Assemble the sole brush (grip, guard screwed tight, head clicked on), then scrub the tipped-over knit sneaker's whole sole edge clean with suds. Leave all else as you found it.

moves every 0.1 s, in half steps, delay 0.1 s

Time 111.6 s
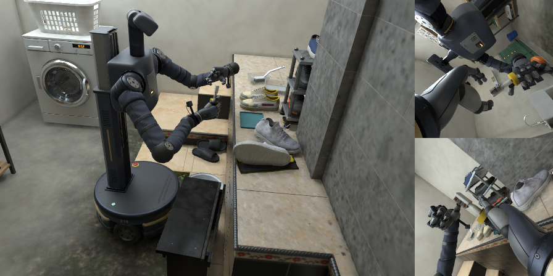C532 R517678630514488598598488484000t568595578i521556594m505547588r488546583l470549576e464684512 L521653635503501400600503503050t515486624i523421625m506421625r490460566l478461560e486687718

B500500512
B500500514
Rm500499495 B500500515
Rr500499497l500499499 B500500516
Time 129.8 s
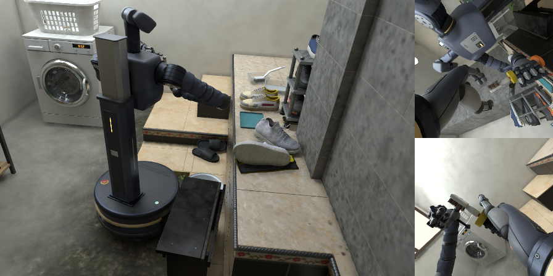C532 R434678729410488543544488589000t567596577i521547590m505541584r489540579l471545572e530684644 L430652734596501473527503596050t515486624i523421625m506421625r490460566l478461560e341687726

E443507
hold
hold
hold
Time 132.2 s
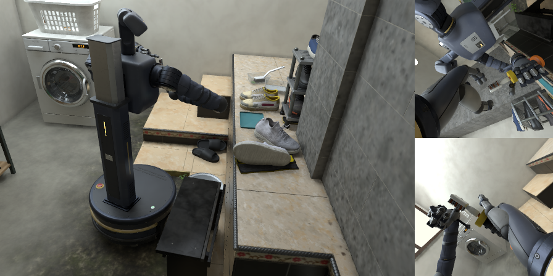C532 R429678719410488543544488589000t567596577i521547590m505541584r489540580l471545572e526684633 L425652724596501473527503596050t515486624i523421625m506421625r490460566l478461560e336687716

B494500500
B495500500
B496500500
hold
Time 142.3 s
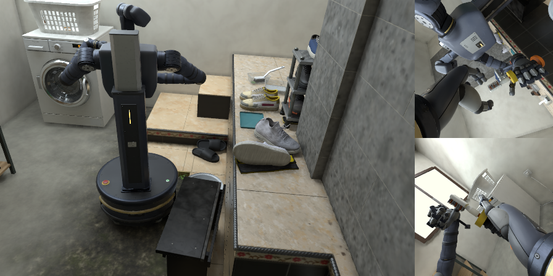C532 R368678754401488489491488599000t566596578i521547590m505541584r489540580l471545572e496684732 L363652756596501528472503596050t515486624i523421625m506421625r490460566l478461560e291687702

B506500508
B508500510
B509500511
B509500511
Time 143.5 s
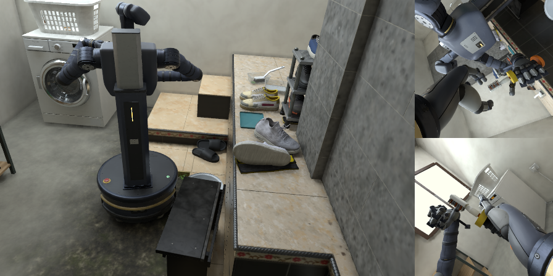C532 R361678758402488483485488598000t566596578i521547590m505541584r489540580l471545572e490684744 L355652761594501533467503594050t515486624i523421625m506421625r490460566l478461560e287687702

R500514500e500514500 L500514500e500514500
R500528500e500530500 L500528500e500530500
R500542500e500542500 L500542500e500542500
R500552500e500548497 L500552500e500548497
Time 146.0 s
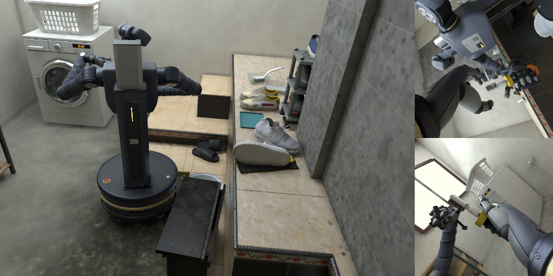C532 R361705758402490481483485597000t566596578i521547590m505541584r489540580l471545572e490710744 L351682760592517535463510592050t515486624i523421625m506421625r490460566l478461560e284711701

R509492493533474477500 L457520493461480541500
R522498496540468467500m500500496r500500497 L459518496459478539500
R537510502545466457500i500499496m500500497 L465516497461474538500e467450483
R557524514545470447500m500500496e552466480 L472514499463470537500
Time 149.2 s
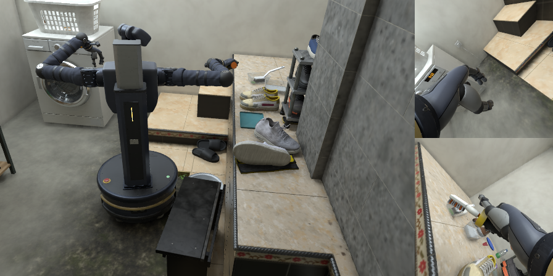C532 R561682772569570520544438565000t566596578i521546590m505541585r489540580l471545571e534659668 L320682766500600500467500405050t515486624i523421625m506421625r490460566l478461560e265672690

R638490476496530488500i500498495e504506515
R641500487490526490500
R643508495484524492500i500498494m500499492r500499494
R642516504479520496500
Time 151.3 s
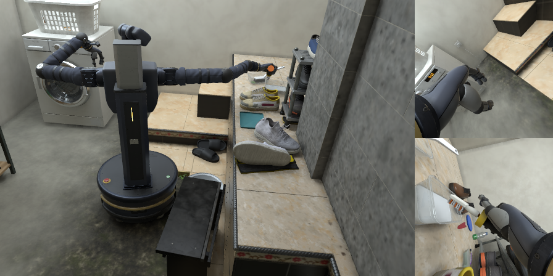C532 R628687768574561473562451560000t566596578i521546590m505540584r489540579l471545571e536664696 L320682766500600500467500406050t515486624i523421625m506421625r490460566l478461560e265672690

R513524520
R518534527
R517540525
R513542520i500499496m500500496r500500497
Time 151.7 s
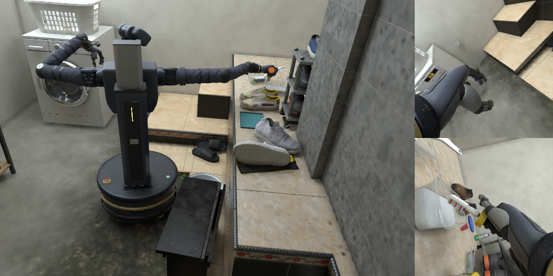C532 R631692771574561473563451560000t566596578i521546590m505540584r489540579l471545571e534667703 L320682766500600500467500406050t515486624i523421625m506421625r490460566l478461560e265672690

R508542514
R506542511i500498495m500500494r500500495
R502534506
R500526503
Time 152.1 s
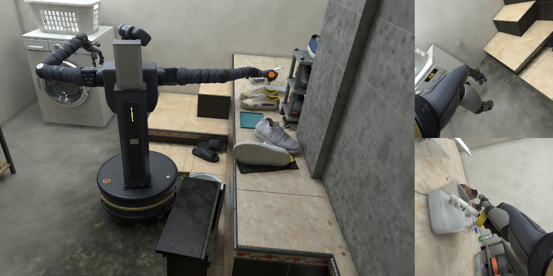C532 R634702775574561473563451560000t566596578i521546590m505541585r489540579l471545571e532671711 L320682766500600500467500406050t515486624i523421625m506421625r490460566l478461560e265672690

R500516500
R500508500
hold
R498500501
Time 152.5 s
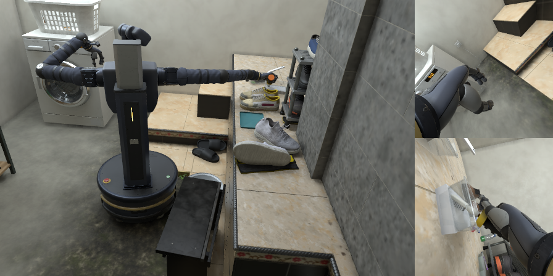C532 R634706775574561473562450560000t566596578i521546590m505541584r489540579l471545571e531673713 L320683766500600500467500406050t515486624i523421625m506421625r490460566l478461560e265672690

hold
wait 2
R503500498
R508502497
R500502500498498501500
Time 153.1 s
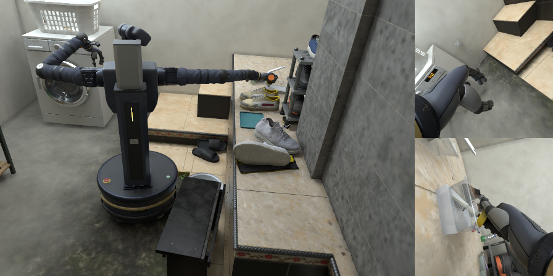C532 R634707775574561473562450560000t566596578i521546590m505541584r489540579l471545571e531673713 L320683766500600500467500406050t515486624i523421625m506421625r490460566l478461560e265672690

R490500500i500499496m500500497r500500498
R498500497r500500497
R508500497m500500496
R506500501r500500497
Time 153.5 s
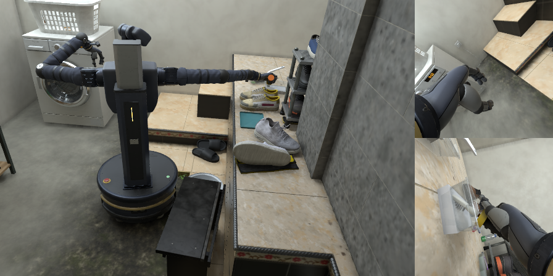C532 R633707775574561473562451561000t566596578i521546590m505541585r489540580l471545571e531672713 L320682766500600500467500406050t515486624i523421625m506421625r490460566l478461560e265672690

R498498501i500498495m500500493r500500495
R496490498
R496478495
R496462495
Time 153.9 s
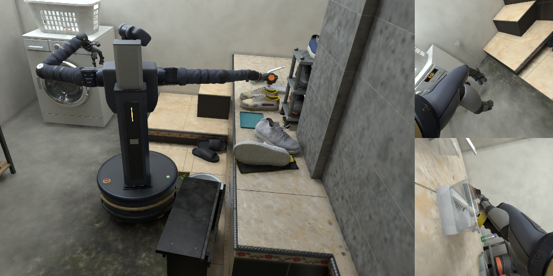C532 R634706775574561473562451561000t566596578i521546590m505541584r489540579l471545571e531672713 L320683766500600500467500406050t515486624i523421625m506421625r490460566l478461560e265672690

R494450492
R488440484
R482434476
R471432469
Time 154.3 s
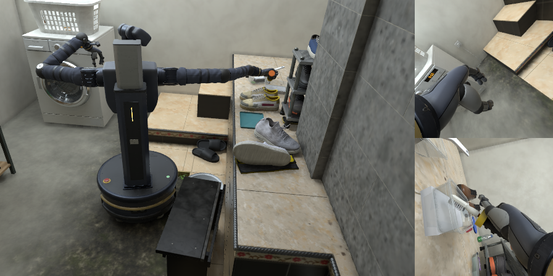C532 R632696773574561473562451561000t566596578i521546590m505541584r489540579l471545571e533668706 L320683766500600500467500406050t515486624i523421625m506421625r490460566l478461560e265672690

R457434467i500499496m500500497r500500497e512478427
R432446474506494501500m500500496e509480417
R408464485511488504500i500498495
R391482496512484506500
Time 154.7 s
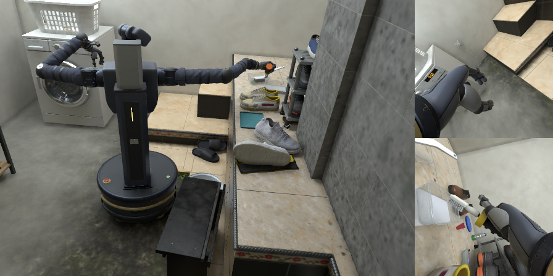C532 R623683767575562476561450562000t566596578i521546590m505541585r489540580l471545571e536663691 L320683766500600500467500406050t515486624i523421625m506421625r490460566l478461560e265672690

R382494505515482506500i500497494m500499492r500499494
R379500510516480508500
R377502512516480508500
R377502512516480508500i500498494e495504464
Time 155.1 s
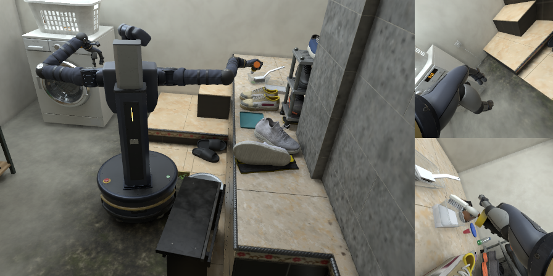C532 R598680768575566493554445564000t566596578i521545589m505540584r489540579l471545571e536659675 L320683766500600500467500406050t515486624i523421625m506421625r490460566l478461560e265672690

R379502513516480508500e495508468
R378502516516480508500e497506482
R381504519513480507500e499508496
R383502525505480514500
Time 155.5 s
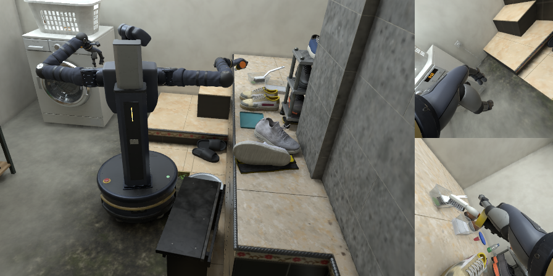C532 R571681771572569513547439564000t566596578i521545589m505540584r489539579l471545571e535660668 L320683766500600500467500406050t515486624i523421625m506421625r490460566l478461560e265672690

R384502529498480520500
R383502535492480522500
R384500537490480523500
R385500538490480523500
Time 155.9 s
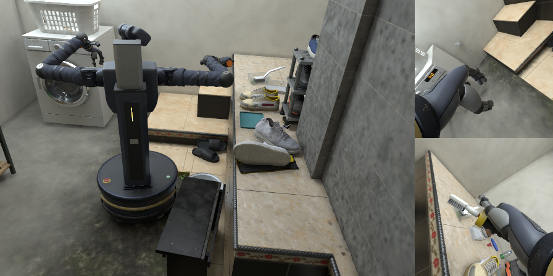C532 R545681777560576523543444571000t566596578i521545589m505540584r489539579l471545571e535661673 L320683766500600500467500406050t515486624i523421625m506421625r490460566l478461560e265672690

R388500539489480521500m500500493
R388500539490480520500i500498495m500500494r500500495
R389500540492480522500
R389500540492480522500
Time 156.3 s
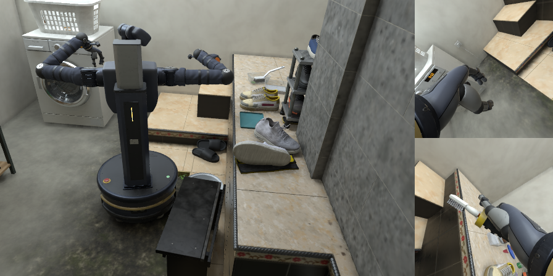C532 R520682785544586524540457581000t566596578i521545589m505540584r489539579l471545571e536663688 L320683766500600500467500406050t515486624i523421625m506421625r490460566l478461560e265672690

R388502539489482521500
R387502540489482521500
R388500541492480522500
R394500539493480521500
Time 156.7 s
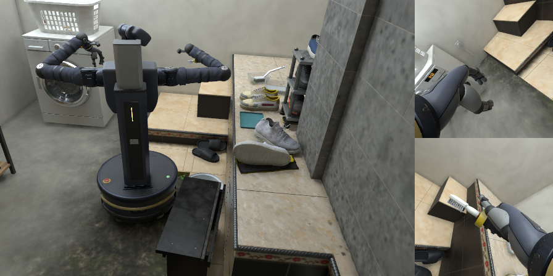C532 R494683794526594522533470589000t566596578i521545590m505540584r489539579l471545571e533666709 L320683766500600500467500405050t515486624i523421625m506421625r490460566l478461560e265672690

R403500535492482519500
R426500525494486515500e473498554 Le499500498
R452500517497492510500e482496529
R478500507499496506500i500499496m500500497r500500498
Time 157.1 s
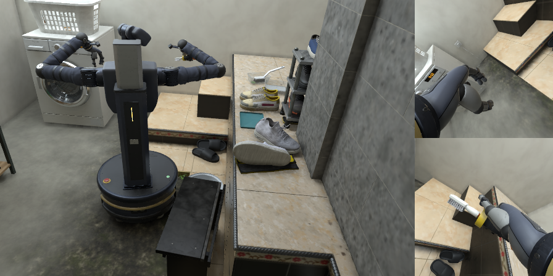C532 R473683801510598519525479595000t566596578i521545590m505540584r489539579l471545571e526667725 L320683766500600500467500405050t515486624i523421625m506421625r490460566l478461560e265672690

Ri500498495m500500494r500500495
hold
hold
hold
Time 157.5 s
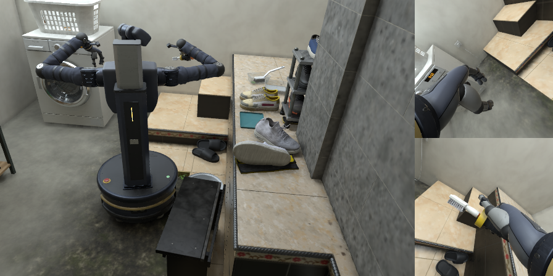C532 R470683802508598519524480595000t566596578i521545590m505541584r489540579l471545571e525666726 L320683766500600500467500406050t515486624i523421625m506421625r490460566l478461560e265672690

hold
R502498499 L501500502
hold
B498500498
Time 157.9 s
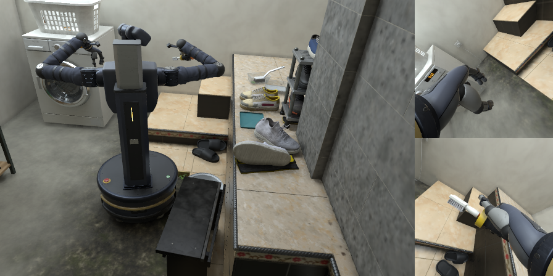C532 R470683802508598519523480595000t566596578i521545590m505541584r489540579l471545571e525666726 L320683766500600500467500406050t515486624i523421625m506421625r490460566l478461560e265672690

B496500495
B494500493
B493500492
B492500490
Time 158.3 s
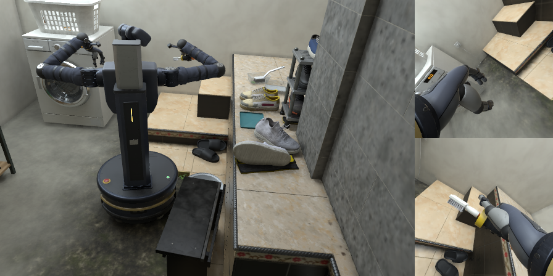C532 R472683799508598519525480595000t566596578i521545590m505541584r489540579l471545571e526666723 L322683766500600500466500406050t515486624i523421625m506421625r490460566l478461560e266672690

B492500489
B491500488
B490500488
B489500488
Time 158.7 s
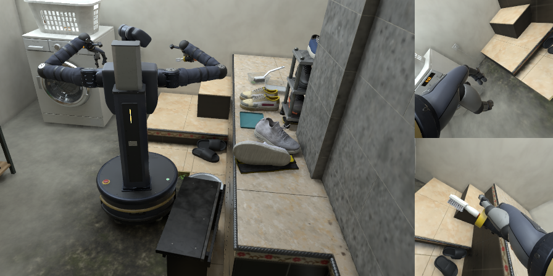C532 R477683794508598518528480594000t566596578i521545590m505541584r489540579l471545571e529666716 L326683765500600500463500407050t515486624i523421625m506421625r490460566l478461560e268672691

B490500488
B490500488
B491500488
B492500489
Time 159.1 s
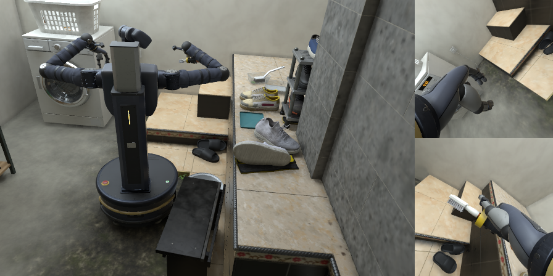C532 R483683786509598518531480593000t566596578i521545590m505541584r489540579l471545571e532666707 L331683763500600500460500408050t515486624i523421625m506421625r490460566l478461560e270672691

B493500491
B493500493
B495500494
B497500496
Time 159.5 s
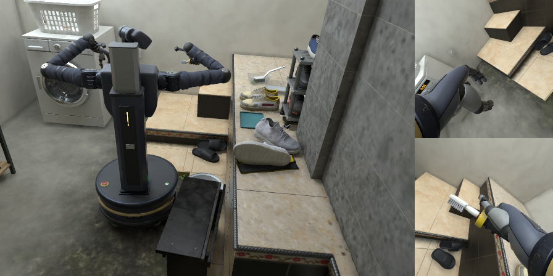C532 R487683781510598518534480592000t566596578i521545590m505541584r489540579l471545571e533666700 L334683762500600500457500410050t515486624i523421625m506421625r490460566l478461560e271672692

hold
B499500499
B498500498
B497500497
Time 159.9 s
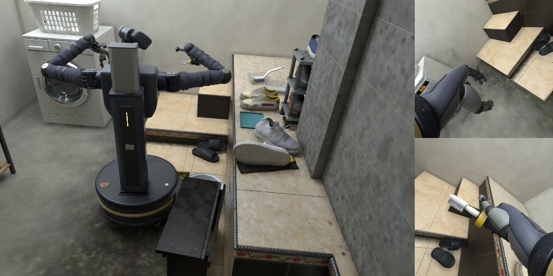C532 R488683779510598518534480592000t566596578i521545590m505541584r489540579l471545571e534666698 L335683761500600500456500410050t515486624i523421625m506421625r490460566l478461560e272672692

B495500495
B494500492
B493500490
B492500490
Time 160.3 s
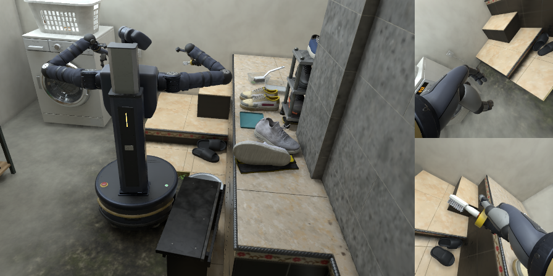C532 R490683776510598518536480591000t566596578i521545590m505541584r489540579l471545571e535666694 L337683760500600500455500411050t515486624i523421625m506421625r490460566l478461560e273672692

B491500489
B490500488
B489500487
B490500488
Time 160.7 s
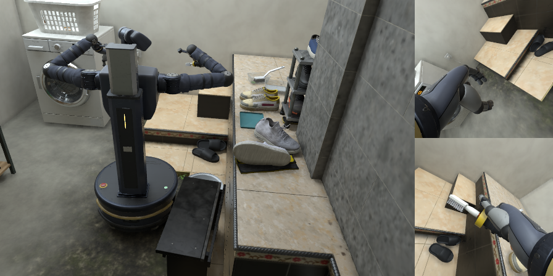C532 R495683769511598517539480590000t566596578i521545590m505541584r489540579l471545571e537666685 L342683759500600500452500412050t515486624i523421625m506421625r490460566l478461560e275672693

B490500488
B490500488
B491500489
B492500490
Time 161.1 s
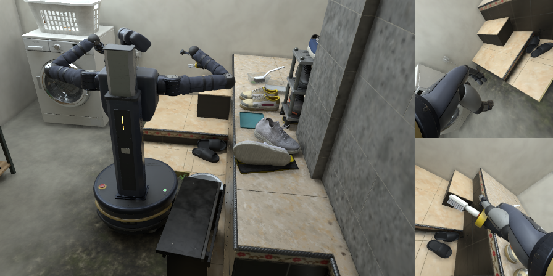C532 R500683761511598517542480588000t566596578i521545590m505541584r489540579l471545571e538666676 L346683756500600500449500414050t515486624i523421625m506421625r490460566l478461560e277672693

B493500492
B495500494
B496500495
hold
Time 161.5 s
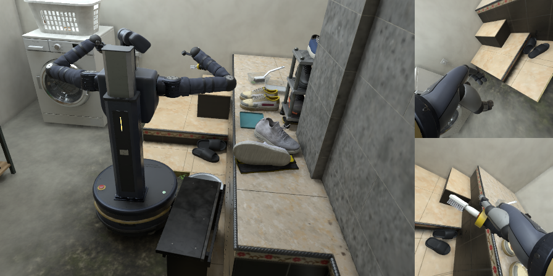C532 R503683755512598517544480587000t566596578i521545590m505541584r489540579l471545571e539666670 L349682755500600500447500415050t515486624i523421625m506421625r490460566l478461560e278672693

hold
B499500499
B497500497
B496500495
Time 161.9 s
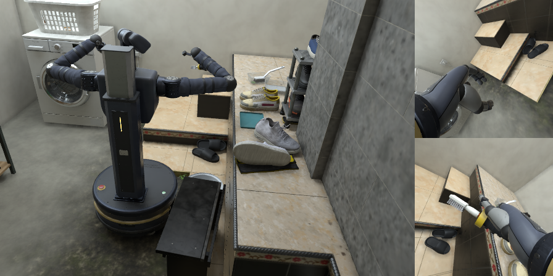C532 R504683754512598517545480587000t566596578i521545590m505541584r489540579l471545571e540666668 L350683754500600500446500416050t515486624i523421625m506421625r490460566l478461560e279672693

B495500494
B493500492
B492500490
B491500489
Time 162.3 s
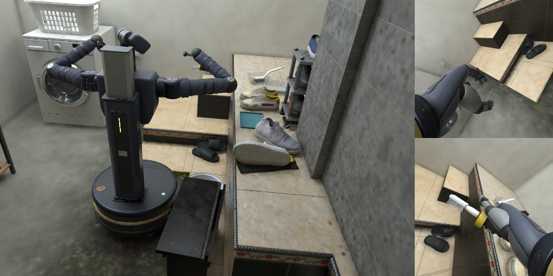C532 R506683750512598516546480586000t566596578i521545590m505541584r489540579l471545571e540666663 L352683753500600500445500417050t515486624i523421625m506421625r490460566l478461560e280672693

B491500488
B490500487
B490500487
B490500488
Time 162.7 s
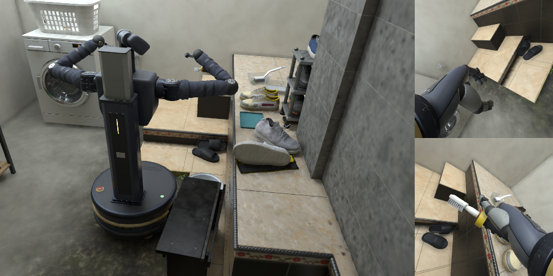C532 R510683742513598516550480584000t566596578i521545590m505541584r489540579l471545571e541666654 L356683751500600500442500419050t515486624i523421625m506421625r490460566l478461560e282672694

B490500488
B490500489
B492500490
B493500491
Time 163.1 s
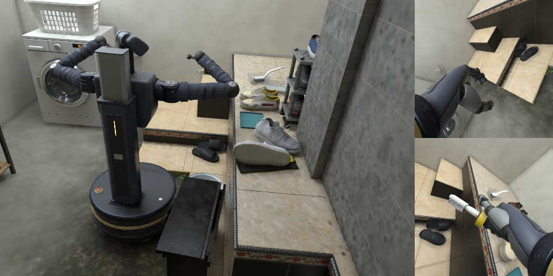C532 R514683734513598515553480583000t566596578i521545590m505541584r489540579l471545571e542666645 L360683748500600500439500421050t515486624i523421625m506421625r490460566l478461560e284672693

B494500493
B495500495
B497500497
B499500498
